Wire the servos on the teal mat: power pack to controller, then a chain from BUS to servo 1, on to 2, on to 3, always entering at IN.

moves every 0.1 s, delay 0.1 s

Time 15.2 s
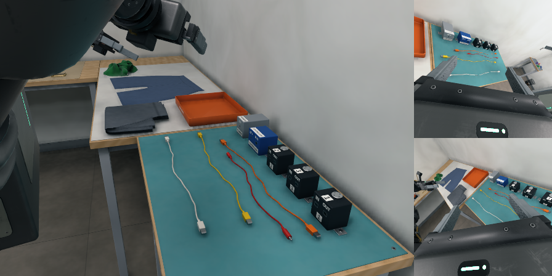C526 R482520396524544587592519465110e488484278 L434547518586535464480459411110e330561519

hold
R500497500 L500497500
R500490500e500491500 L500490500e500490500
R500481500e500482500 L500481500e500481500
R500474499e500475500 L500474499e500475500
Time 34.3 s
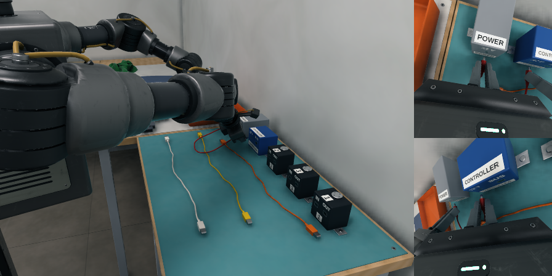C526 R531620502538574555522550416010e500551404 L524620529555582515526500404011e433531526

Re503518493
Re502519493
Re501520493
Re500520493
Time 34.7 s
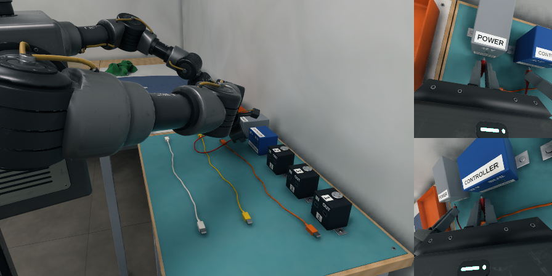C526 R531620502538575555522550416010e501557401 L524620530555582515526500404011e433531526

Re499520493
Re497522493
Re496520494
R503500500 L503499499
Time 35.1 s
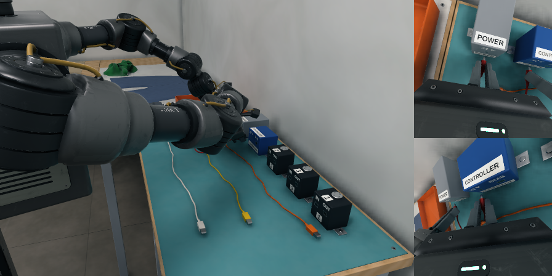C526 R531620502538575555522550416010e500565399 L524620529555582515526500404011e433531526

R506500501 L506499499
R508499502 L509499500
R510500502 L510500502
R511499503 L511500503
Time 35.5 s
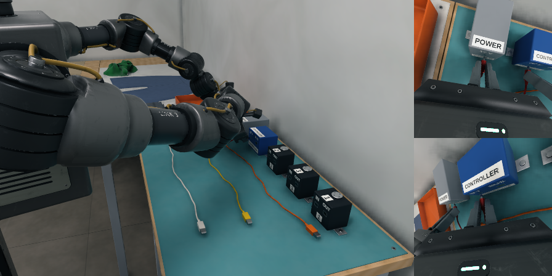C526 R534620503538574555523550416010e499564400 L527620530555582515526500404011e435531525

R511500503 L511500503
R513500504e492491510 L514500503
R515501505e491492509 L516501504
R514501504e494496507
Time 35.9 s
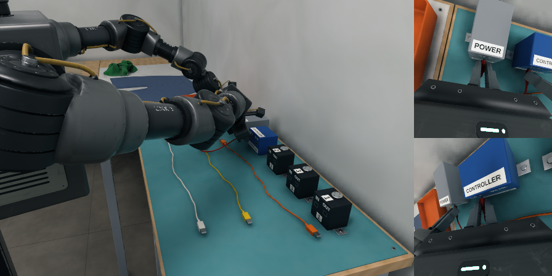C526 R536620503537575554523550416010e496561403 L528620530554583515526500404011e438532523

R512501503e499499503 L513501503
R505500501e504507495 L505500500
R501500499e506512492 L501499499
R499500498501501499500e505512492 L499499498
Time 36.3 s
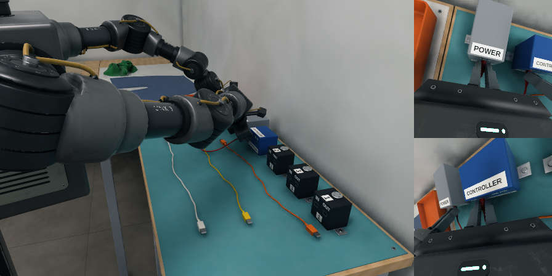C526 R536620504538575555523550416010e497563402 L529620530555583515526500404011e438532523

R498500498e502507496 L498499498
R498500498 L498499498
R498500498
hold
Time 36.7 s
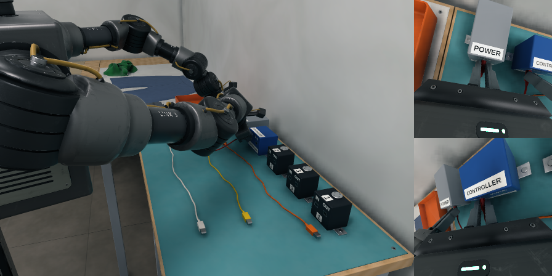C526 R536620504539574555522550417010e498565400 L529620530555582515527500404011e437532524

hold
R499499499500500500500 L499499499500500500500
hold
R499499499
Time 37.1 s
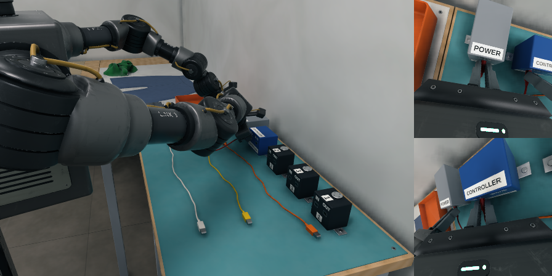C526 R536620504539574555523550417010e498565401 L529620530555582515527500404011e437532524

hold
R499499499 L499499499
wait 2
R499499500 L499499500
R499499500500500500510 L499499500500500500510
R499499500500500500509 L499499500500500500508
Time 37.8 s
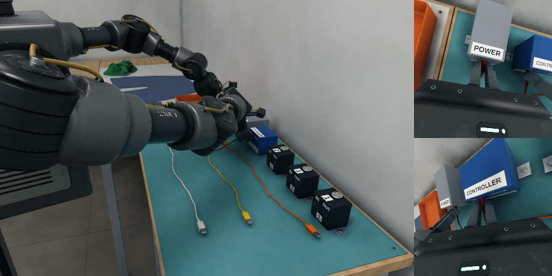C526 R536620504539574555522550417010e497564401 L529620530555582515527500404011e437532524

hold
hold
hold
R499493493 L498495498500499500500
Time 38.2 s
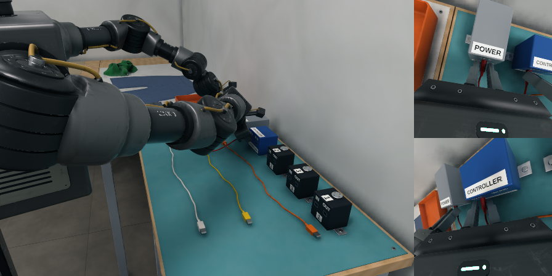C526 R536620504539574555522550417019e497564401 L529620530555582515527500404019e437532524

R498482485499500500503 L495487497500496500503
R503475470496501498500 L492479496500492500500
R511474457493503495504 L491475495500489500504
R520481447488504493500 L491477494500487500500
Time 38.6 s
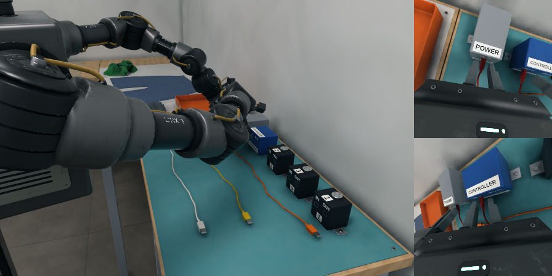C526 R537612494541575551523546414023e506568392 L526614529554582520535500406023e435527525

R527489443484505492500 L493482494500486500500
R530495441482506492500 L494490494500485500500
R531497440481506493503 L495496493500485500500
R529497444482509497500 L496499492500485501500
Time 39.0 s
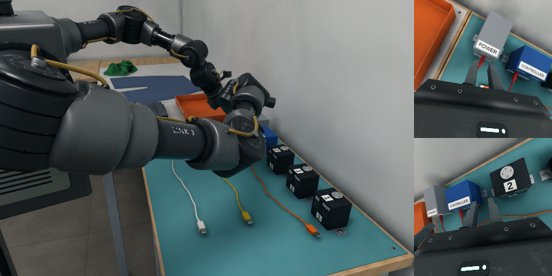C526 R547609473552579532520525405026e511570385 L524609527550582530552499415023e436524524

R528498448483513500500e494504504 L496500491500485501503
R522499459487517502500 L495500492500485500500
R518501468491519504500 L495500492500485500500
R513500476495520504500 L495500492500485500500
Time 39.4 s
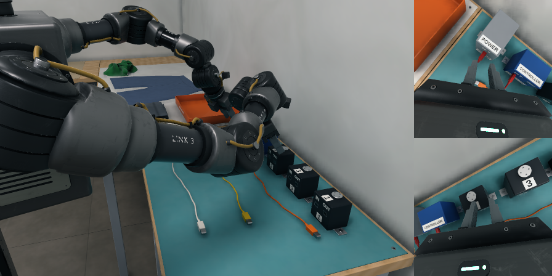C526 R556609456554584508501509400026e509571387 L522609524543582538568499426026e442524520

R511501480497521505500 L495500492500485501500
R510501482498521505500 L495500491500486501500
R511500483498521505500 L495499492501486500500
R510500485499521504500 L495499492501485500500e517499484
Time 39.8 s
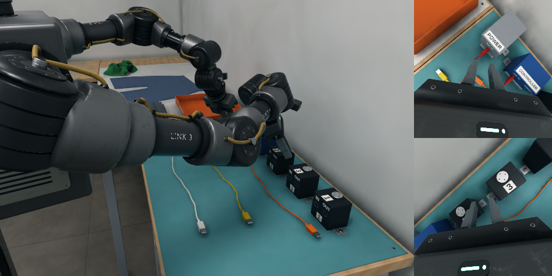C526 R560609449547588492474505404026e509567389 L520609521534582546580499440026e448525515

R509500485499521504503 L495499492500485500503e519497483
R509500485500521504500 L495499491500485501500e519496481
R510500484500520505500 L494500491500485501500e518495481
R510500485501520505500 L494500490500485500500e519491479
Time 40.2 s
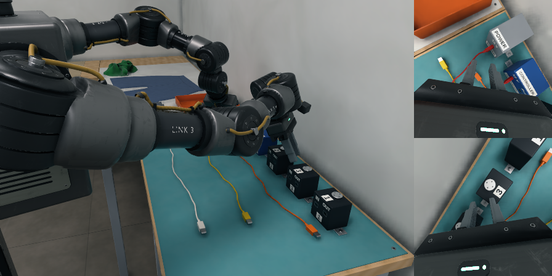C526 R563609443538590479448502415029e511562391 L518609518525582552590500457029e455524508

R510500485501521504500 L494499491500485500500e519490478
R509500486502521504500 L495499491500486500500e518491478
R509500486502520504500 L496499492500488500500e516493480
R509499487503518503500 L496499494500489500500e514494482
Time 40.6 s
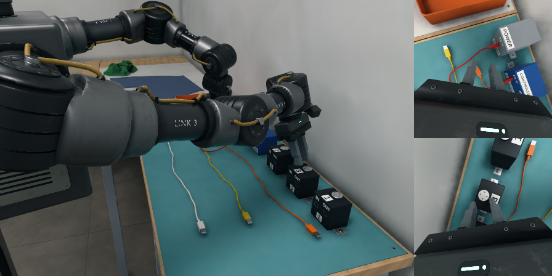C526 R567609437526593473427500432029e513556391 L516609515515582555597499475029e461520500

R507501489502516503500 L496500495500491501500e510494485
R506499492502513502500 L497499496500493500500e508494488
R504499495501509501500 L498500497500496500500e506496491
R502500497501505500500 L499500498500497500500e503496494
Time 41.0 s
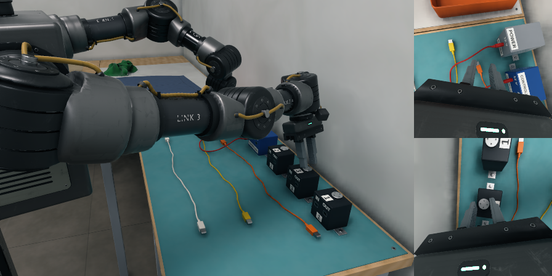C526 R569609434518594471416499446029e515553390 L515609513509582556599499484029e464518496

Le502500497
hold
hold
L499500500
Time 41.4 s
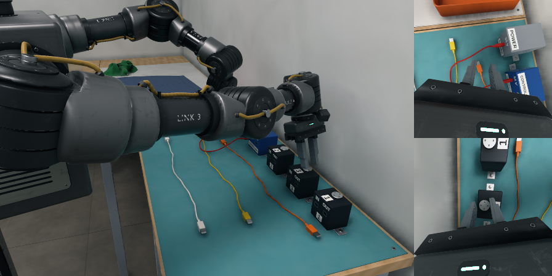C526 R569609434517594471415500448029e515553390 L515609513509582557599500486029e465518495

B498500497
B490500486
B476501468
R499498496 L499497497 B464502451
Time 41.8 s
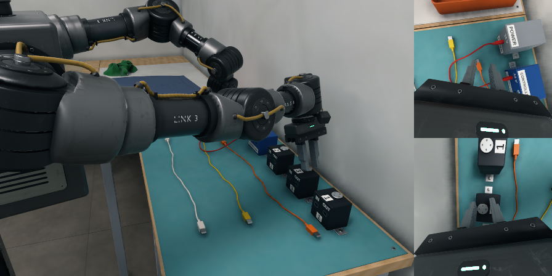C526 R568610426516594470413499451029e512553383 L517610507510582556598500482029e465518491

L498495494 B459502444
R496496494 L497495494 B463502450
B473501464
L502505505 B487500484
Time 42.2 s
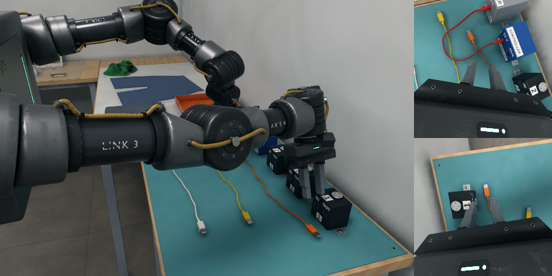C526 R558608392513594469407501464029e498553361 L519607480519582555595499467029e467518473

R504505507 L503506508
R503503505 L502504505
hold
hold
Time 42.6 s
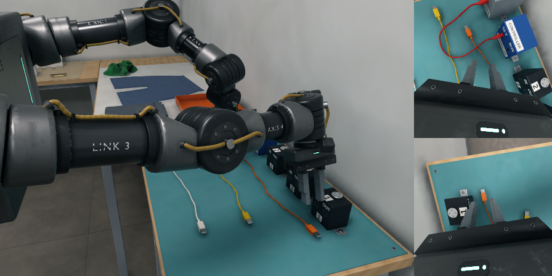C526 R559610394512594468407499464029e497553361 L520609482519582554595500468029e467518474

hold
hold
hold
hold
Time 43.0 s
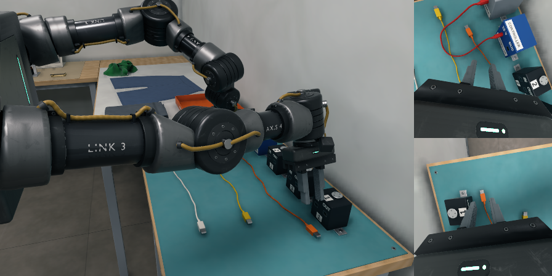C526 R559609394512594468407500464029e497553361 L520609482519582554595500467029e467518473

hold
hold
R501509499
R502520498500500500495
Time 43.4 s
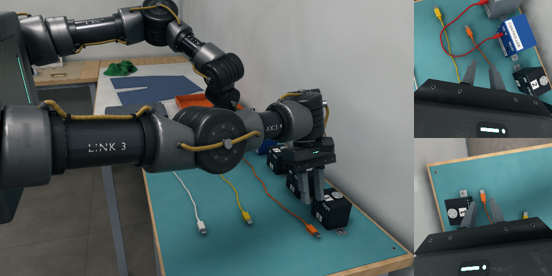C526 R559610394512594469407500464029e497553361 L519608481519582554595500467029e467518473

R503532497
R503536497500500500493
R502535497
R502530498500500499500e492508507
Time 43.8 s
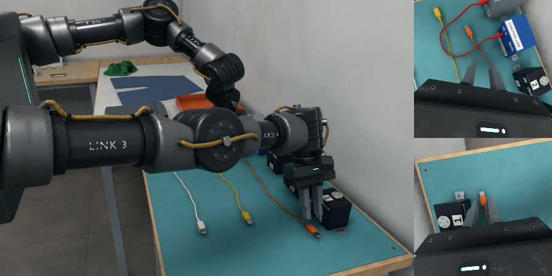C526 R559622392511594468407499464022e496554362 L519609481519582554595500467029e467518474

R502522500e491508508
R501515501e492505508
Re495501505
R500503500
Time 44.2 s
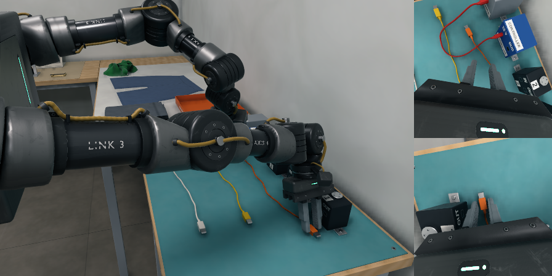C526 R560629392512594468407500464022e493556365 L519609482519582554595500467029e467518473

hold
R500500500500500500477
hold
hold
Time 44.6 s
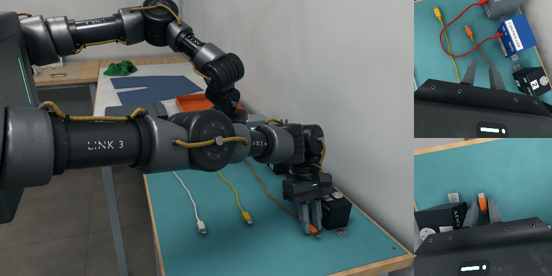C526 R560629392512594468407500464022e493556365 L519609482519582554595500467029e467518473

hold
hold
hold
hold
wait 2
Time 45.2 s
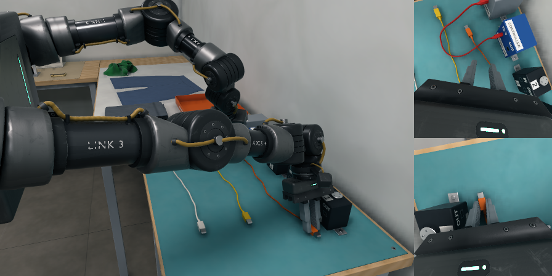C526 R560629392512594468407500464014e493556365 L519609482519582554595500467029e467518473

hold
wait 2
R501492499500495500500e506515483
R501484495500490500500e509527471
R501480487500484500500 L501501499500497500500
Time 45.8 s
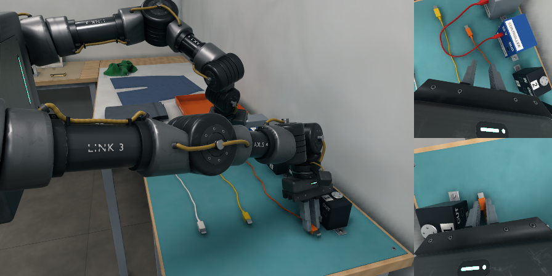C526 R560626392514594469409500459014e494561360 L519609482519582554595500467029e467518474

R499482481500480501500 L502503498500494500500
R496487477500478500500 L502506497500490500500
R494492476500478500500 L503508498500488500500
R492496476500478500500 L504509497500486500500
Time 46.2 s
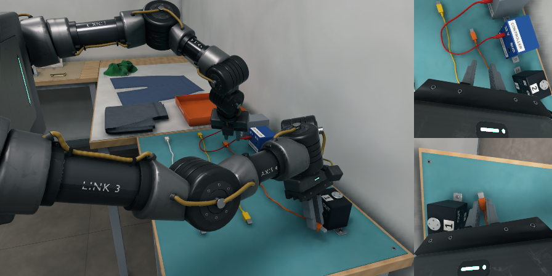C526 R559621385522594475423501436014e493576349 L520611481513582556598500478029e469522469

R492496476499478501500 L504509497500485500500
R491496476499478500500 L504509496501484500500
R491496477499478500500 L504509496501485500500
R491496477500478500500e478527496 L503509496500486500500
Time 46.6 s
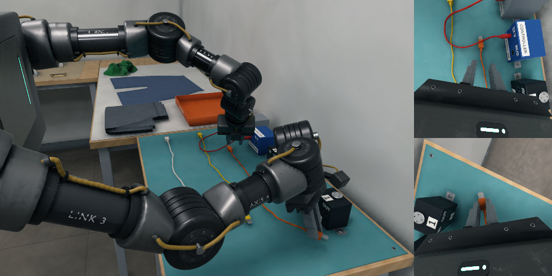C526 R555619376529594482445501417014e486587346 L522614480501582557600500498029e472529458

R492496477499479500500e478525496 L503508497500487500500
R492496478499481500500e480522496 L502507498500489500500
R493497482499483500500e483517498 L503505497500491500500
R495498486500487500500e488512498 L502503498500494500500
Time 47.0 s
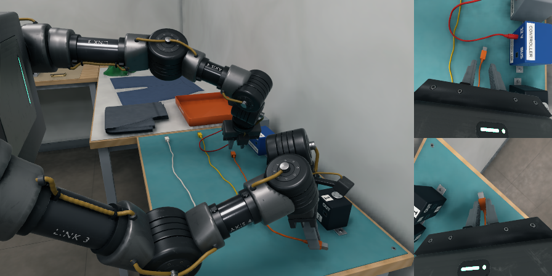C526 R552618368533594489468500405014e478596345 L523617479492582557599500513029e474538447

R496499491500491500500e492508498 L502502498500496500500e501511480
Le500504490
hold
hold
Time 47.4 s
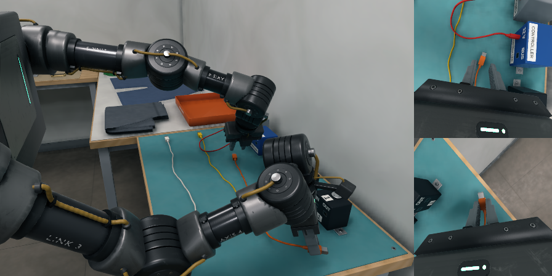C526 R551618366533594492476500403014e476598345 L523617478490582556599500517029e474541441

hold
hold
hold
L498506505501504500500
L498514510501508500500
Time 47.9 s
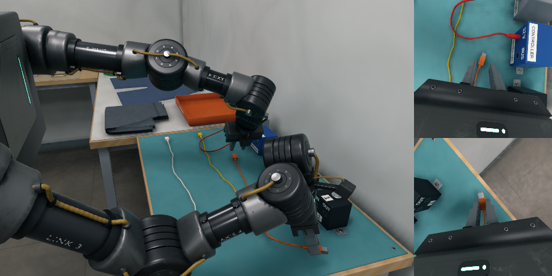C526 R551618366533594492476500403014e476598345 L523618479491582557599500516029e474540443

L497521513500510499500
L498524511499510499500
L498521507499507499500
L499517502500504500500
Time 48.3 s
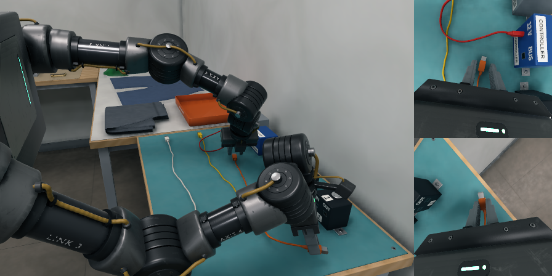C526 R551618366533594492476500403014e476598345 L522626483498582557600500504029e473540453

L500509500
hold
hold
L500500500500500500471
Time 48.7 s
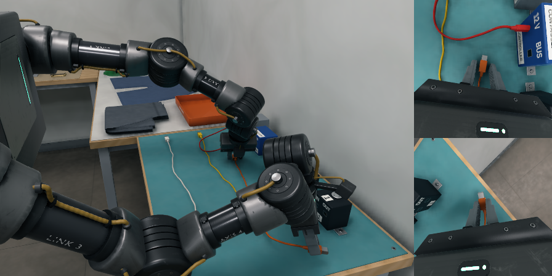C526 R551618366533594492476500403014e476598345 L522629483499582557600500502029e472542453

hold
hold
hold
hold
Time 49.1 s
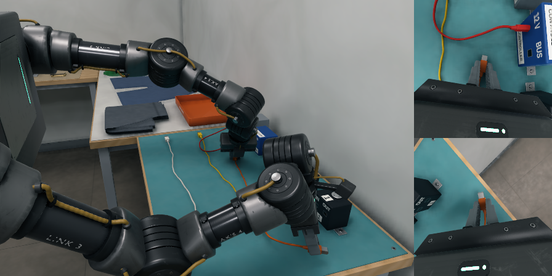C526 R551618366533594492476500403014e476598345 L522629483499582557600500502014e472542452

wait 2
R499497504500498500500 L500490501500504500500
R498494508500496500500 L501481502500510500500
R497490514500494500500 L501474503500516500500
R496488519500492500500e499497508 L501476503500519500500
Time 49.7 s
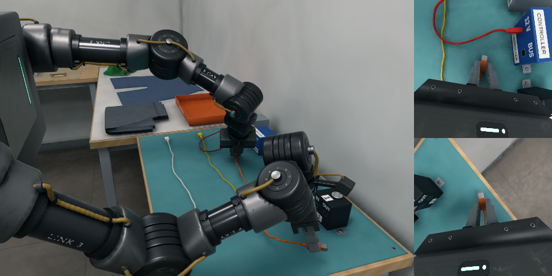C526 R551616368533594493480500402014e476597347 L523623483505582558600500491014e472534460

R495487523500491500500e499496508 L501483503499521500500
R495487525500489500500e499496509 L502491503499522500500
R496489527500489500500e500494511 L501497504499522500500e487488532
R496491530500489500500e500495509 L501498504500521500500e486494533
